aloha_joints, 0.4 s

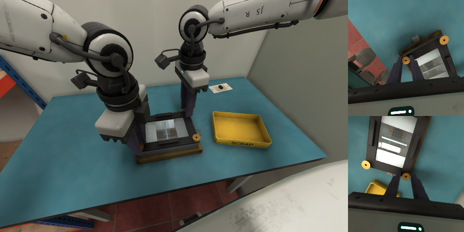R joints 126 38 -124 104 -65 75 145, 449 -194 74, 0 0 -100, 100 -2 0, 33. L joints 139 1 -126 105 -41 57 129, 361 -6 74, 0 0 -100, 85 -52 -1, 23. Torso joints 238. Base. Camera 145 -28 406, 64 -24 -73, -36 -93 0
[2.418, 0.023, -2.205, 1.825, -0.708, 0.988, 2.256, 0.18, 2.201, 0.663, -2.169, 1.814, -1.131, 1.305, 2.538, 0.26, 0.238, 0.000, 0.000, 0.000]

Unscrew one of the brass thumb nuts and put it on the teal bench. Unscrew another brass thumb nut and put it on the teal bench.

[2.443, 0.011, -2.221, 1.823, -0.673, 0.978, 2.359, 0.11, 2.211, 0.660, -2.181, 1.815, -1.124, 1.296, 2.662, 0.11, 0.238, 0.000, 0.000, 0.000]
